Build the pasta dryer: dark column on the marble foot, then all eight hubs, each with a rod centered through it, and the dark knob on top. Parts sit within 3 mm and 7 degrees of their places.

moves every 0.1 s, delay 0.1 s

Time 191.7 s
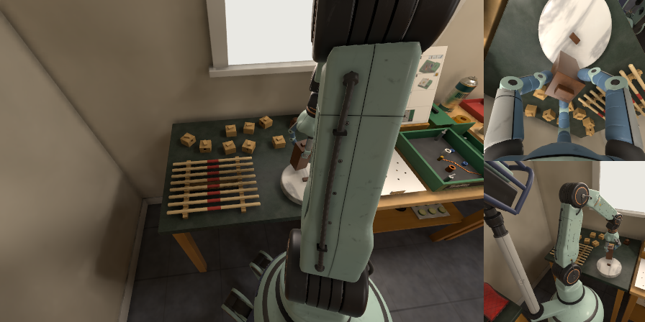C551 R557630371499600500407499464047t500470646i529516646m471516646e534512309 E448551

R499499492
R500500498
Rm511497497
hold
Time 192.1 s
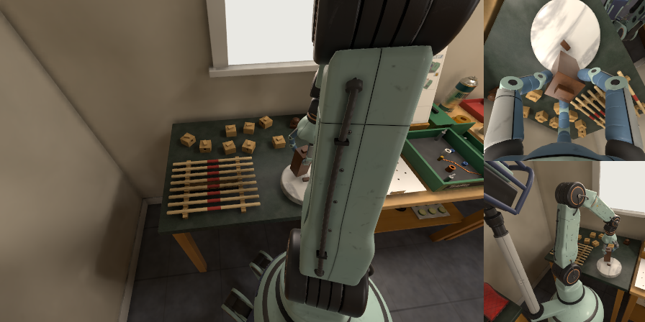C551 R556630366499600500408499461047t500470646i529516646m471516646e533511305 E448551

hold
hold
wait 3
R500499500500502500500i489498497
R501499501500505500500
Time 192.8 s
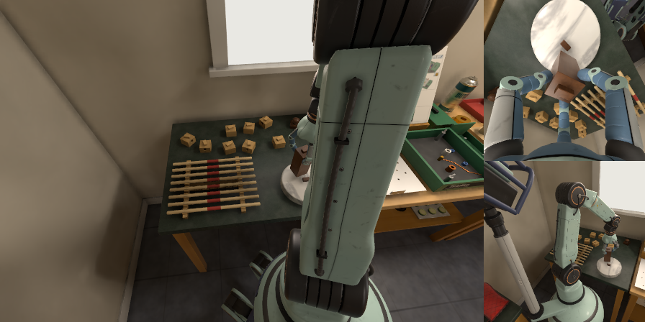C551 R556630366499600499407499462047t500471646i529516646m471516646e533511305 E448551

R502499501500509500500
R502499501500512500500m512497497
R502499502500512501500
R502499502500511501500
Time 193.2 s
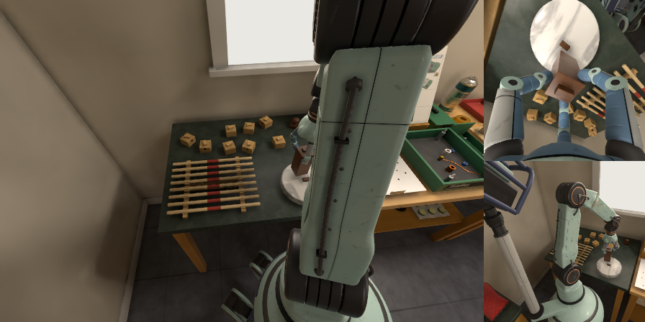C551 R557630366499600500403499475047t500471646i528516646m471516646e533511305 E448551

R501499501500508500500t500503499
R500499501501505500500m512497496
hold
hold
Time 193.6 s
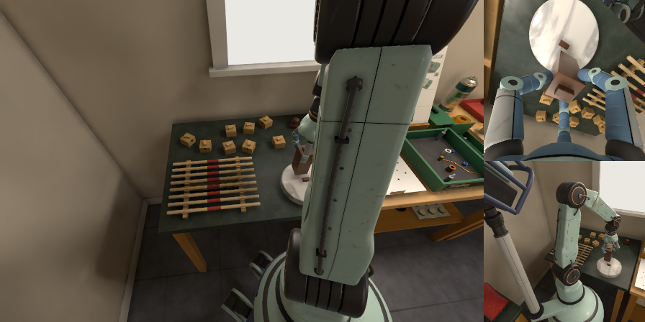C551 R557630367498600500401498485047t500471646i528516646m471516646e533511306 E448551

Ri488497496
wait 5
Rm513498496
hold
hold
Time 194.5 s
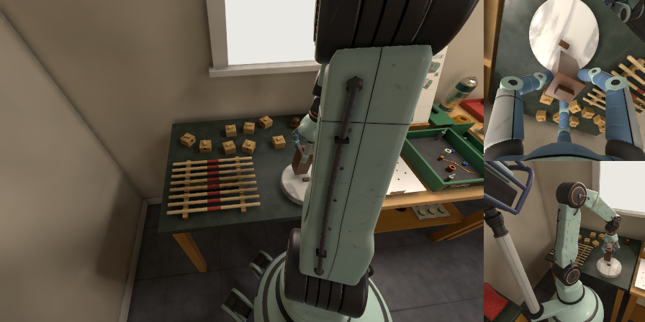C551 R557630367498600500401498485047t500471646i529516646m472516646e533511306 E448551

R505501494500501500500i488497497m512498497
R510502488
R513504483500502499500
R513505482t500502499m512497496
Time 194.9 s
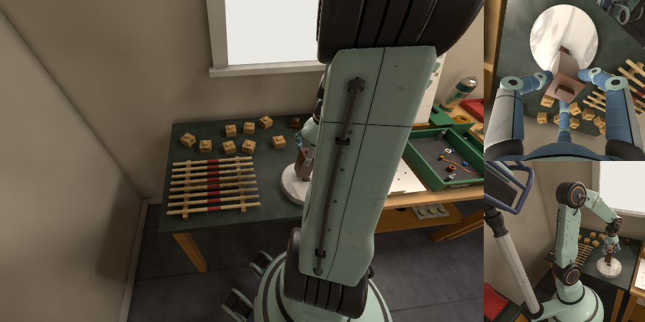C551 R561631363499600501401499487047t500471645i529516646m472517646e534510304 E448551

R510507487
R505510494
R502511499i487497496
R500509500
